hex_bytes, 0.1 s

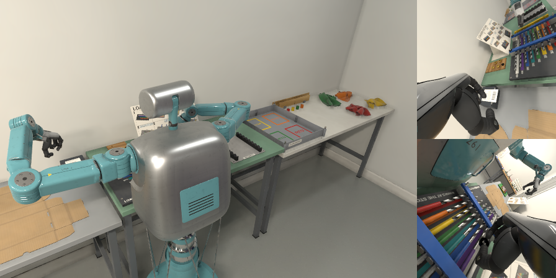R -159 850 1379, -14 97 18, -77 1 -64, 9, tips 17 30 107, 18 63 108, 6 44 65. L -641 742 1089, 0 100 0, -19 0 -98, 17, tips 17 -25 107, 17 -69 108, 6 -44 74. Base. Camera 970, 3 50 86, 100 -5 0

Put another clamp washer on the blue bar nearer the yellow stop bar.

86275B8017C97F571BFFF800800800800800800800800800800800800800800800D46800800800800800800800800800800800800
